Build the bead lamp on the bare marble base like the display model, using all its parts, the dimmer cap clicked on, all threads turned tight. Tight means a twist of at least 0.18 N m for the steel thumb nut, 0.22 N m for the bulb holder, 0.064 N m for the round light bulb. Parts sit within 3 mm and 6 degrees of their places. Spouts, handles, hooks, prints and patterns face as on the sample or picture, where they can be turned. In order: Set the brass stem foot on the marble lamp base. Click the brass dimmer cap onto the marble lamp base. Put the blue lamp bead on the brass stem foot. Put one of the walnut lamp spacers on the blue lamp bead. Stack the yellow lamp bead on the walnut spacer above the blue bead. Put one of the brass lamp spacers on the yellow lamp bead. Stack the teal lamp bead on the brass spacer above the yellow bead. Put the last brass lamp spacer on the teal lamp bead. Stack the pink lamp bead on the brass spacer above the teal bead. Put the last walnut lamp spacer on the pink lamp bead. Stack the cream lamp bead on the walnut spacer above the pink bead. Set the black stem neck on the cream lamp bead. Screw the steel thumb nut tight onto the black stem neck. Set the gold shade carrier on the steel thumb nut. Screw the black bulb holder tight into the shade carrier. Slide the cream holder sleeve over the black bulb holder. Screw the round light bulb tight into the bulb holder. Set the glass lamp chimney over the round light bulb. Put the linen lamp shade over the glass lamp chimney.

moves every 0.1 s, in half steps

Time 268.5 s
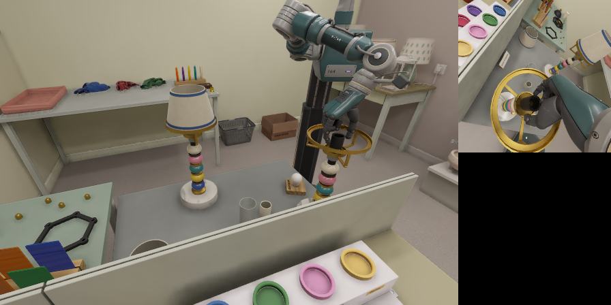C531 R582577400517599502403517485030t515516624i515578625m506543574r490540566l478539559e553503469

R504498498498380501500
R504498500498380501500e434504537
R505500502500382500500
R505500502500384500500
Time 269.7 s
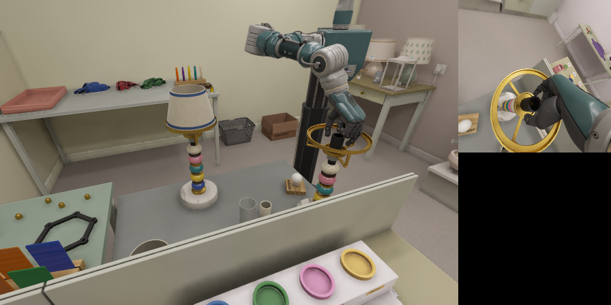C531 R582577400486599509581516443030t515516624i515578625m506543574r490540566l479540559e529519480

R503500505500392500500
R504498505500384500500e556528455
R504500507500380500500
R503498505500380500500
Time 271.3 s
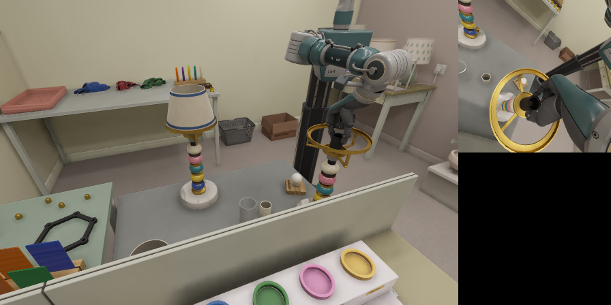C531 R582577400505598483475518595018t515523625i515570626m506543573r490540565l479540558e563524461

Rm500500497r500500497l501500497
Rt501519495i503480494m500500497r500500497
R502498504498510501500i503480495m500500497r500500497l501500498e504494500
R502498504498534501500m500500497r500500497l500500498
R502498504498564501500
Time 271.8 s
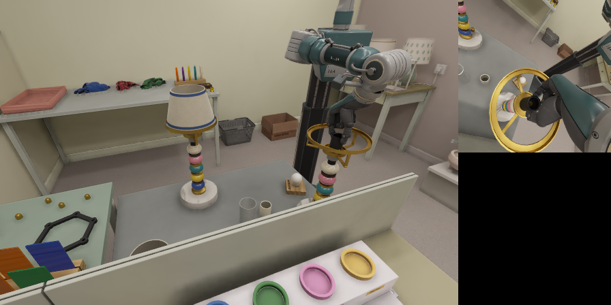C531 R582577400503598482484518597017t514524624i515570626m506543568r490540561l479540555e563523461

R504498503500594500500m500500497r500500497l500500498
R504498503500612500500e471512510
R505500502497620499500m500500497r500501498l500501498
R505498502497622499500
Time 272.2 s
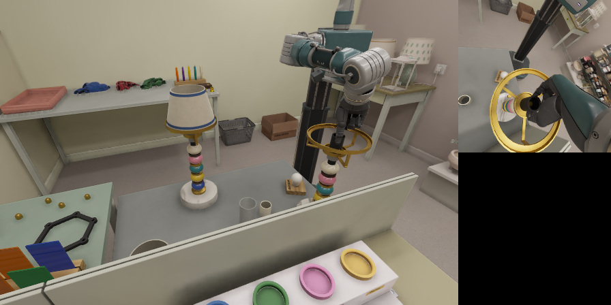C531 R582578400490598485554518582017t513524624i515570626m506543565r491540558l479540553e556525462

R503498501497622499500e418502533
R504498500499622498500t504519495m500501498r499501499l500501499
R503498501497624499500e416486548
R503498501497622499500
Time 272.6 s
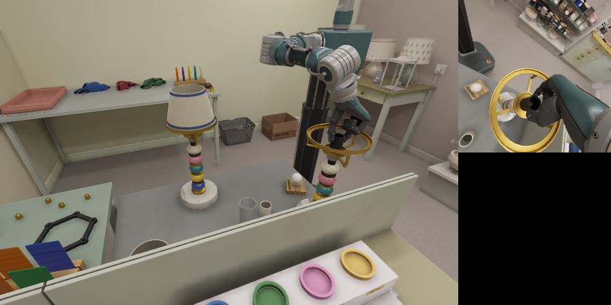C531 R582577400483599497598517511018t514524624i515570626m506544563r490541557l478541552e539525471

R503498501497616499500m500501499r500501499l500501499
R503500501497612499500e455470540
R503498501498606501500
R501498502498600501500r500502499e489444523
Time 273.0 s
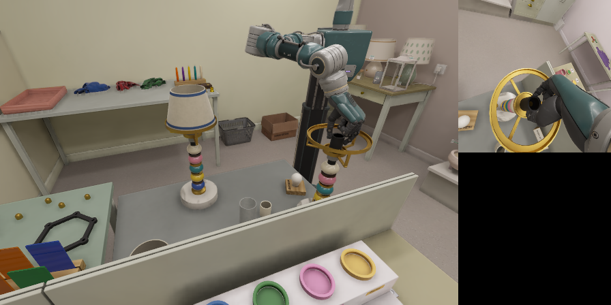C531 R582577400487599509576516437018t514524624i515570626m506545562r490542556l478542551e529518480

R501498502498598501500
R502498504498598501500
R502498504500598500500e525450497
R502500504500600500500e527472487
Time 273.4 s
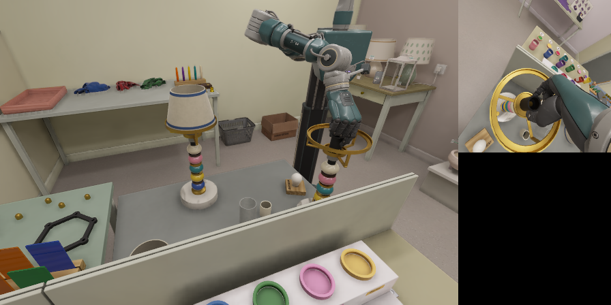C531 R582577400496599515527515405018t514524624i515570626m506545562r490543556l478542551e531507482

R502498504501604502500e530490479
R502498504501610502500
R502500504501616502500t505518495
R503498505499620503500e567486460
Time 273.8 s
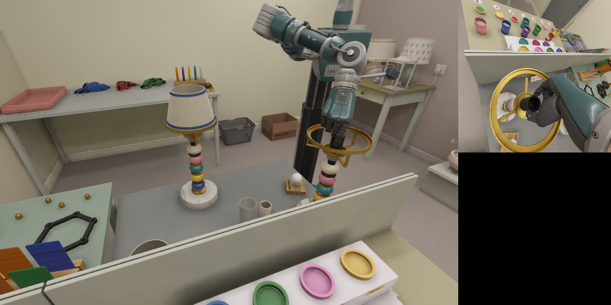C531 R581578400510599513446516418018t514524624i515570626m506545562r490543556l478542551e538504477

R503498505501622502500
R503498505501622502500e575506457
R503500505500622500500
R503498505500622500500e565522464
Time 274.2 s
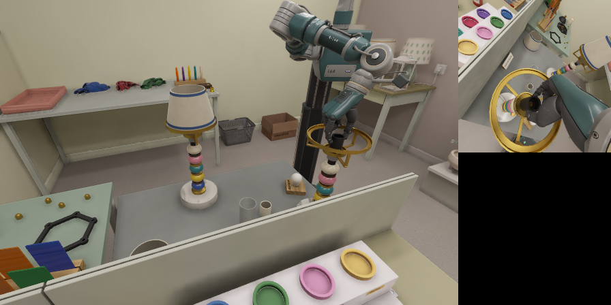C531 R581578400517599500402517488018t515523624i515569626m506545562r490543556l478542551e552505469

R503498505502622499500
R504498505502622499500
R504498505500620500500t503517496i502483495e548540474
R504498505500596500500t502508499i501492499
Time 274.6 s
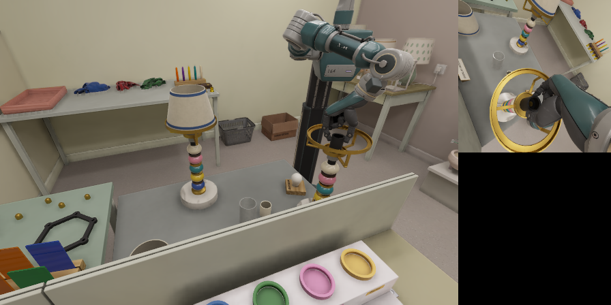C531 R581578400512598487428518567018t515524624i515569626m506545562r490543556l478542551e562511463

R504500505502564499500t500499500i501500500e538502490
R504500505502542499500i500501500e555470498
R503498501500534500500t501498500i500502500e563468496
R502496499499526498500t501498500i500502500e546488493
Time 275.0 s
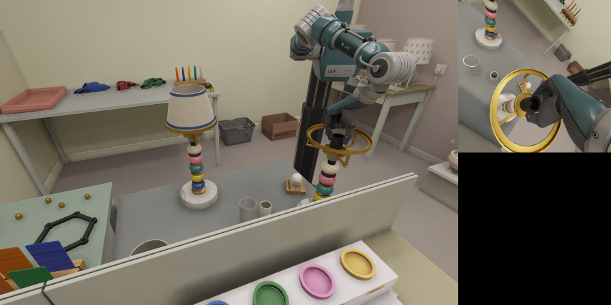C531 R581578400507599484458517589022t514521624i515572626m506545562r490543556l478542551e572507462

Rt500496500i500503500
Rt500494500i500507499m500499505r500498504l501498503
Rm500498507l501497504
Ri500504500m500499508r500498507l500499504
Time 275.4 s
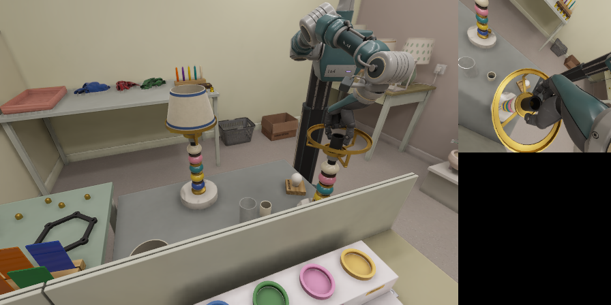C531 R581578399507598484463518591028t514517625i515577626m506544565r490542557l478541552e574507462

Rt500499500i501500500m500500506l500499502
R503500505500496500500i500498500m500500505r500500502l500500502
R504500507498474501500r500500502e487498502
R503500505499446503500m500500502r500500502l500500502e475496508
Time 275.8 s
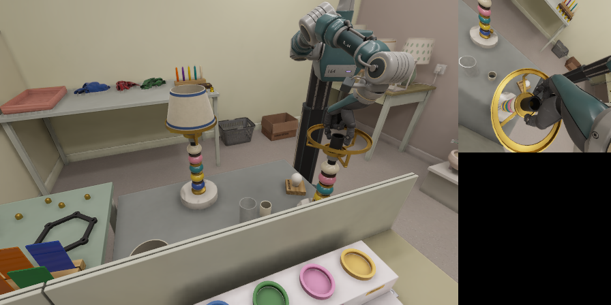C531 R581578400508598484457518588030t514515624i515578625m506543573r490541563l478540556e573506462

R502498504499416503500e457500508
R500498500500396500500r500500502l500500502e441506511
R500498500500386500500
R501498497500384500500r500499501e441494520
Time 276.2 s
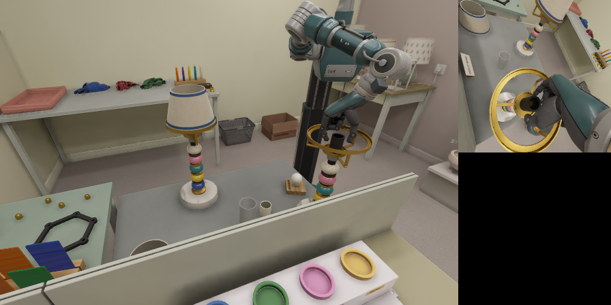C531 R581578400516598492410518540030t514515625i515578625m506544574r490541565l478540558e562504465

R504496498499386503500l501500501
R504500498499386503500
R504498498500386500500
R504498500500386500500l500499501e434498534
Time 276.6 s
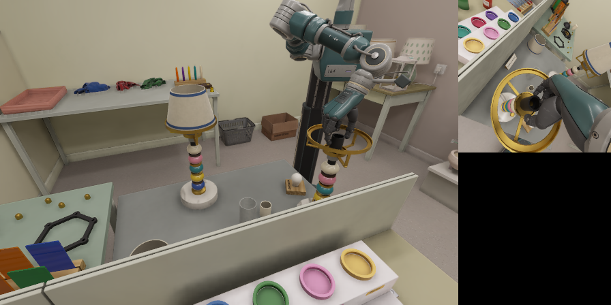C531 R582578400515599505409516461030t514515625i515578625m506544574r490540566l479540559e549502471

R504500500500386500500
R505500502500384500500e437512535
R505500502500384500500
R505498502500386500500
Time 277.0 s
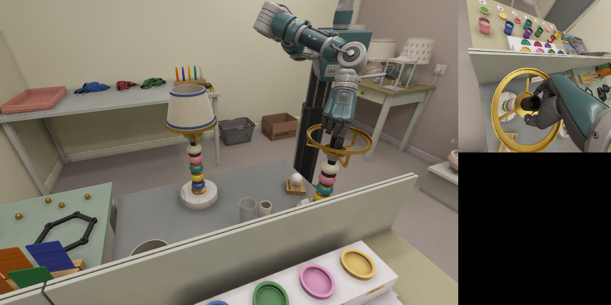C531 R582578400507599514458516411030t514515625i515578625m506544574r490540566l479539560e536504479

R504500503500394500500e457536521
R503500501500400500500
R505500502500404500500
R506500504500404500500e484566495
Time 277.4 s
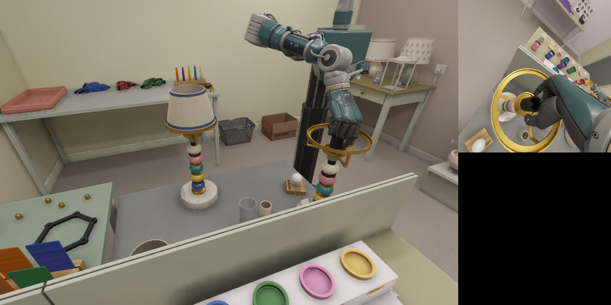C531 R582578400494599514538516409030t514515625i515578625m506544574r490540566l479539560e529512482

R504498505500402500500e493584486
R501500506500396500500e508586476
R501500506500396500500t500504500i500497500
R504500505498406501500t500509500i500491500
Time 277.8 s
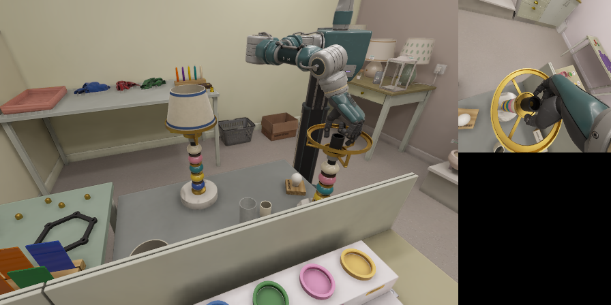C531 R582578400485599506588516456029t515516625i515577625m506544574r490540566l479539560e530527478

R504498505498426501500t500512500i500488500
R503500505500458500500t500512500i500488500
R502498504t500501500i500499500
Rt500507498i501493498m500500499r500500499l500501498
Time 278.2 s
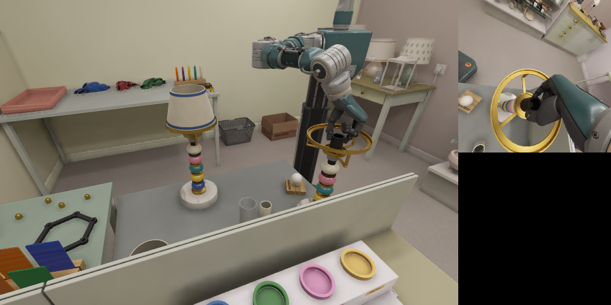C531 R582577400484599500598516488019t515522625i514570626m506543574r490540566l479539560e534529474

Rt501513496i503487496m500500497r500500497l501500497
Rt500509498i502491498
Rt500506499i501494499m500500497r500500497l501501497
R501498502m500500497r500500497l501500497
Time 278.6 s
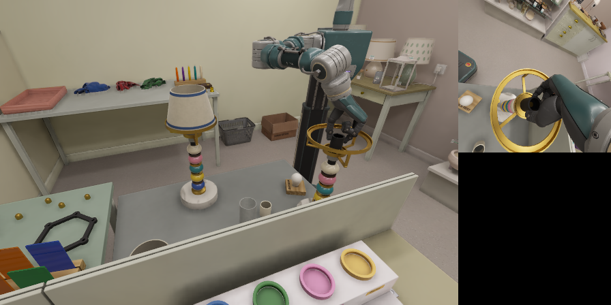C531 R582578400484599501598516488018t515523624i515569625m507544571r490540563l479539557e534529474

Rm500500497
Rm500500497r500500497l500500498
hold
Rm500500497r500501498l500501498
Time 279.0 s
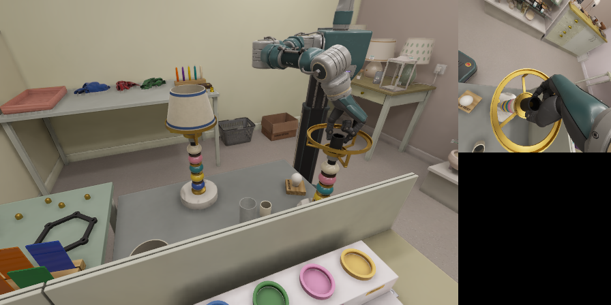C531 R582578400484599501598516488019t516523625i515570626m507544567r491540559l479540554e534529474

hold
R503498501
Rt499506498m500501498r499501499l500501499
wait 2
Rt499506499r500501499
Rt499508499i501491498
R501498502t499510498i501489497r500501499l500501499
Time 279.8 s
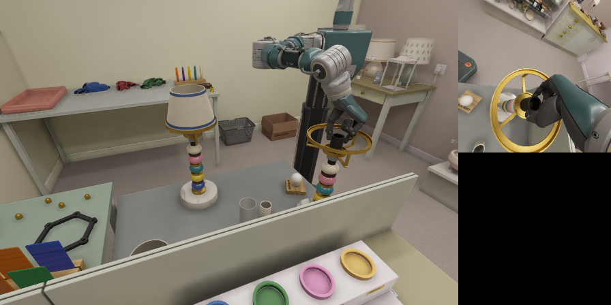C531 R582578400484599501598516488019t516523624i515570625m507545564r490542557l479541552e534529474

R500498500501518502500t499512498i502487497m500500499r500501499
R502498499501548502500t499514497i502486496e481486516
R499498498499576503500t500516496i502484496r500501499
R499498498498592501500
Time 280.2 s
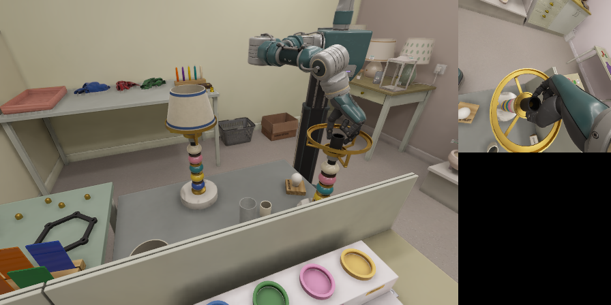C531 R582578400484599506590517460019t514523624i516569625m507545563r490543556l478542551e531527477

R499498498498600501500
R499498498498604501500e485464519
R498498501498604501500
R498498501500604500500
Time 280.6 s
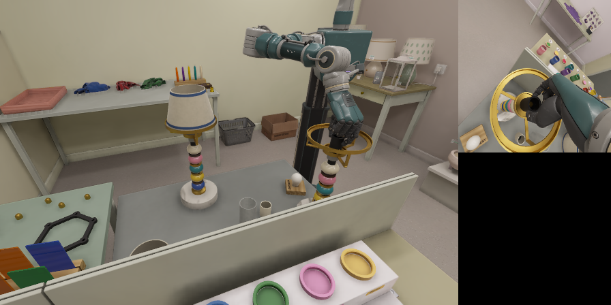C531 R582578400494599514533515407018t514523624i516569625m507545563r490543556l478542551e527521481

R498498501500604500500
R498498501500600500500e525474483
R499498503498588501500
R499498503498566501500
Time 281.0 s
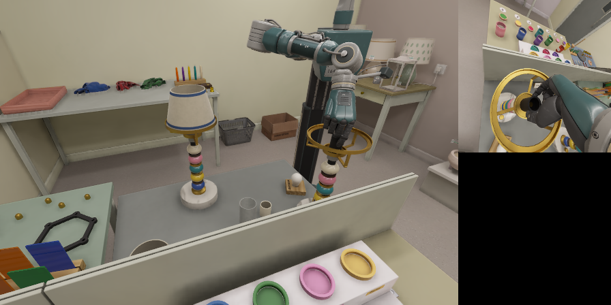C531 R582578399504599515475515404019t514523624i516569625m507545563r490543556l478542551e531516479

R501498502500534500500
hold
Rt503516497
hold
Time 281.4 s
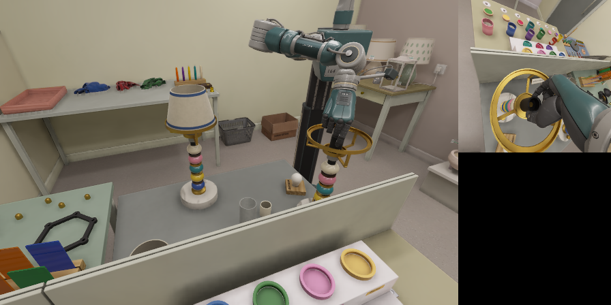C531 R581578399506599514461515409019t515523624i516569625m507545563r490543556l478542551e532515477

R502498504500508500500t504525493i503477492m500500501
R502498504500522500500t504538485i505465484
R504498503500534500500t504538484
R504498503500538500500t505540483i506462482e523492484
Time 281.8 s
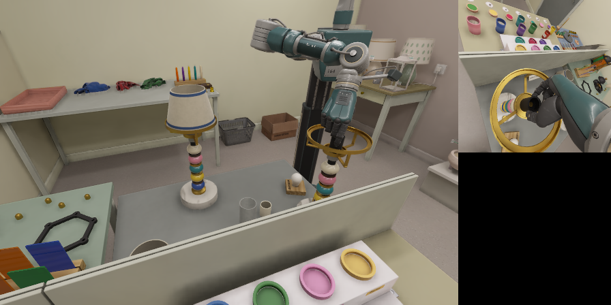C531 R582578399509599512446515417017t514524624i517568625m507545564r490543556l478542551e534515476

R502498504500538500500m500500499
R502498504502538499500
R502498504502540499500
R502498504500540500500
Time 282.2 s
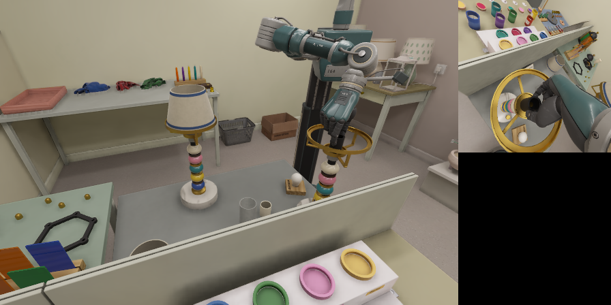C531 R581578399513599510425516435017t515524624i515568625m507545563r490543556l478542551e538514473

R503498505500538500500
R503498505500538500500e526496485
R502498504502538499500
R502498504502538499500
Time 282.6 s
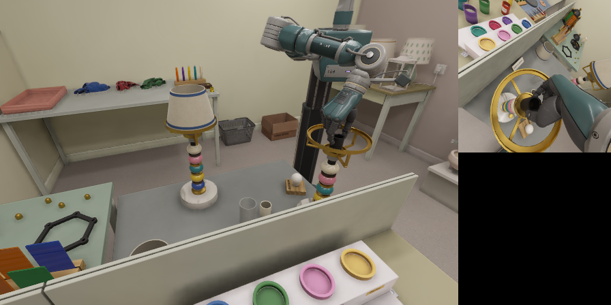C531 R581578399515599506412516455017t515524624i515568625m507545563r490543556l478542551e543513471

R503498505500538500500
R503498505500538500500
R504498505500540500500
R504498505500540500500
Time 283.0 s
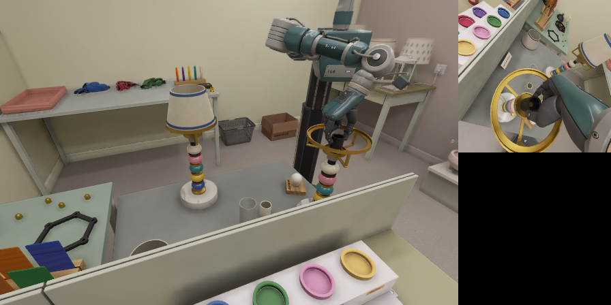C531 R581578399516599501403516485017t515524624i515569625m507545563r490543556l478542551e547514468

R504498505500538500500
R504498503502538499500
R504498503502538499500e525504488
R504498505500538500500
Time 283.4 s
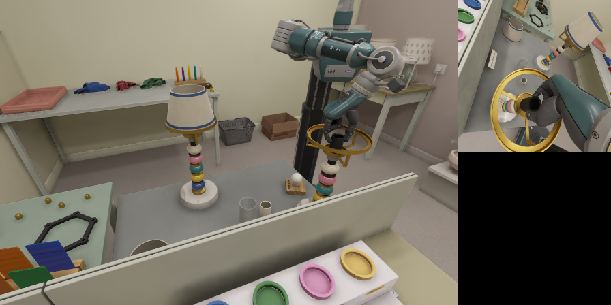C531 R581578400516599497402516512017t515524624i515569625m507545563r490543556l478542551e551516466

R504498505500538500500
R504498505499538498500
R504498505499540498500e519506493
R504498505500540500500e527496491
